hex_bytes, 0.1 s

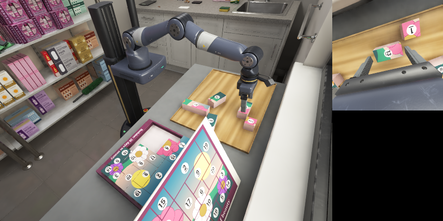R 318 578 612, 11 99 -8, -56 -1 -83, 95. Base. Camera 653, -7 69 72, 99 10 0

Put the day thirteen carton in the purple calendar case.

7F780284A808809801240800800800
